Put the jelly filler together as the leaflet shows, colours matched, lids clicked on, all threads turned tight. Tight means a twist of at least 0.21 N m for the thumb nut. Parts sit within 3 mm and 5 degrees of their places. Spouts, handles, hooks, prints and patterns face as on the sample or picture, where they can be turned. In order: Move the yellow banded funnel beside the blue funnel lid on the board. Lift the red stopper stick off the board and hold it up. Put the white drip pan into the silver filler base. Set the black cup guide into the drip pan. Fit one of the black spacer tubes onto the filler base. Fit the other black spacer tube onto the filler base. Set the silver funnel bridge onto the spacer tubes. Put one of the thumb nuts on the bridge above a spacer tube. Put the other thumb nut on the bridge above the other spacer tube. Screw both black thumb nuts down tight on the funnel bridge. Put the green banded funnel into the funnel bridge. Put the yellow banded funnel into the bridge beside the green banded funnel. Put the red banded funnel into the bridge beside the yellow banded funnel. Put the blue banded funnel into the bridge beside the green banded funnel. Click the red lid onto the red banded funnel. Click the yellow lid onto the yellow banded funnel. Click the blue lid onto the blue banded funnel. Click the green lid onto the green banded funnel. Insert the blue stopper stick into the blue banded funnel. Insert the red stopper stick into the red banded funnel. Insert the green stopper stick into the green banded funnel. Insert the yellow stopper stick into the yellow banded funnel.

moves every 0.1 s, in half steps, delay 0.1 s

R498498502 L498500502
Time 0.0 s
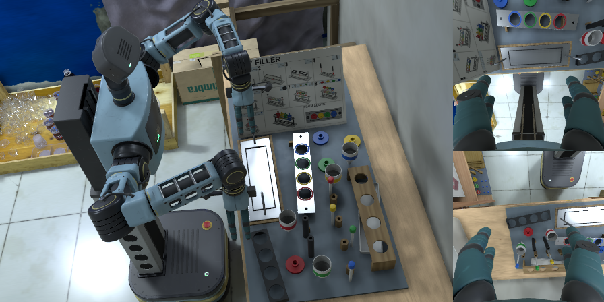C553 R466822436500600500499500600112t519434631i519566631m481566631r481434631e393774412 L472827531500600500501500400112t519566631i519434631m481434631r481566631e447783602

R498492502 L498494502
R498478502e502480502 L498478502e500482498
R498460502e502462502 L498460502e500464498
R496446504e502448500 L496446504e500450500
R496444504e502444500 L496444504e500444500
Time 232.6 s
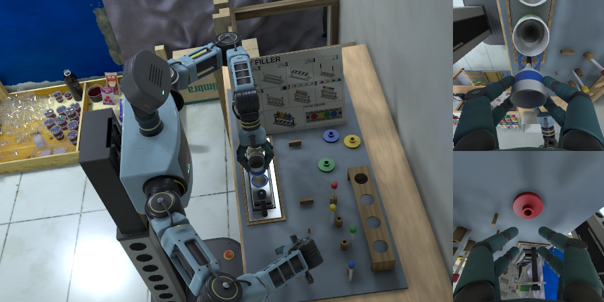C553 R499886439482585550406499467030t518477631i519523631m481524631r481476631e454804371 L477851498503593463600500507040t519528630i519472631m481472631r481528631e459812593

L500554500
L500570502502500500500
L500570502e494522500
L498560502
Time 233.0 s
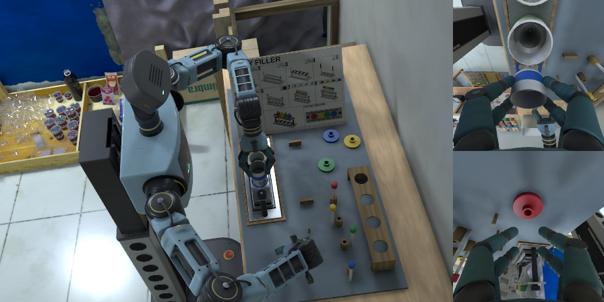C553 R499886439482585550406499467030t518477631i519523631m481524631r481476631e454804371 L477860498502593463600501507040t519528630i519472631m481472631r481528631e458816593

L498542502
L498528502
hold
hold
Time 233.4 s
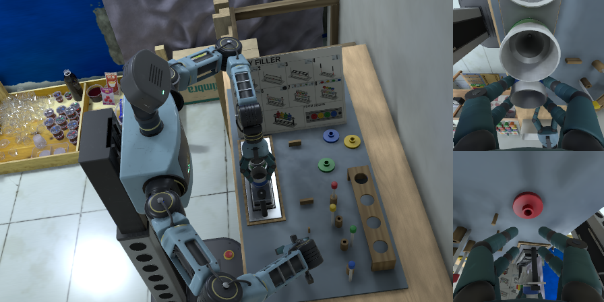C553 R499886439482585550406499467030t518477631i519523631m481524631r481476631e454804371 L477866498502593464600500507040t519528630i519472631m481472631r481528631e457818593

hold
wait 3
L498502500
hold
hold
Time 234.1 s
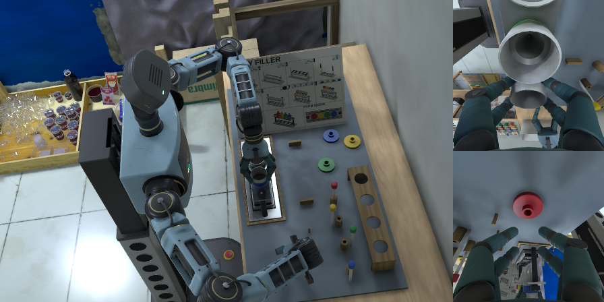C553 R499886439482585550406499467030t518477631i519523631m481524631r481476631e454804371 L477866498502593464600500507040t519528630i519472631m481472631r481528631e458818592

hold
R498510500 Lt500497500i500506499m500506499r500494499
R498522502502500500500 Lt500500501i500500501m500499500r500499500
R498538502 Lt500502500i500498500m500498500r500502500
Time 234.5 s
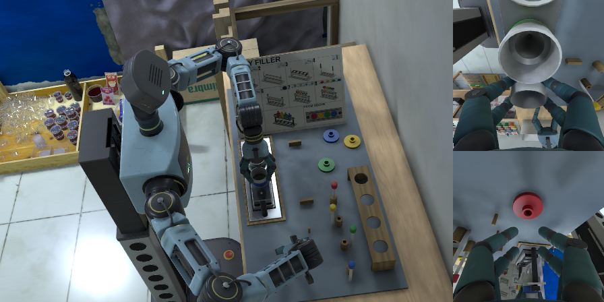C553 R499887439482585550406499467030t518477631i519523631m481524631r481476631e454805371 L477866498502593464600500507042t519529631i519471631m481471631r481529631e458818592

R498548502 Lt500504500i500496500m500496500r500504500
R498548502500500498500 Lt500505500i500496500m500496500r500504500
R496540502 L500500502t500503500
R498528502 Li500497500m500497500r500503500
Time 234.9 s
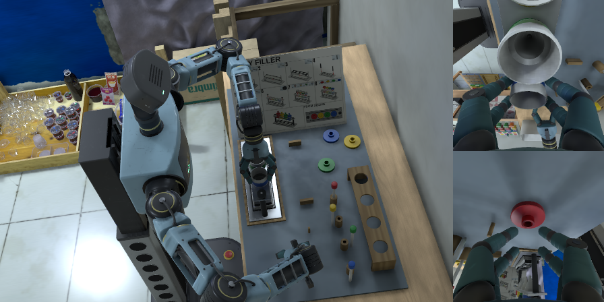C553 R499895439482585550406500467030t518477631i519523631m481524631r481476631e456807372 L477867498502593464600500507050t519534631i519467631m481467631r481532631e458818592

R498518502 L498498502t500501500
Li500498500r500502500
R498504500 Lm500499500
hold
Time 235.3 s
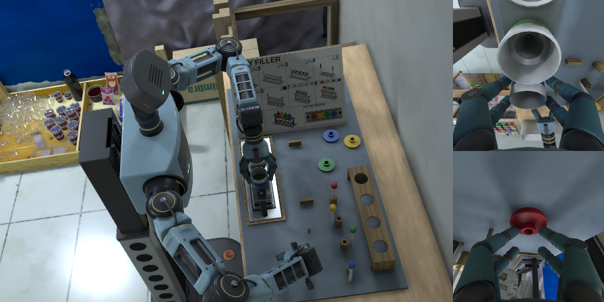C553 R499897439483585550406500467030t518477631i519523631m481524631r481476631e457808373 L477866498502593464600500507053t519534631i519465631m481466631r481534631e457818592

Rt500512500i500488500m500488500r500512500
Rt500506498i500492498m500493498r500508498
Rt500514495i500478492m500480493r500520492
Rt500519490i500470484m500473486r500528485
Rt500520491i500471485m500474487r500526486
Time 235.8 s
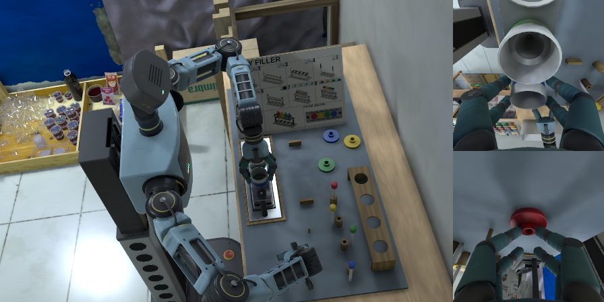C553 R499897439482585550406500467016t518484630i519516630m481506626r481494626e457808373 L477867498502593464600500507053t519534631i519465631m481466631r481534631e457818592

Ri500471485m500483491r500517491
Rt500519492
Rt500517493i500474488m500487493r500513493
Rt500511497i500483494m500495498r500505498
Rt500509498i500485495m500497499r500503499
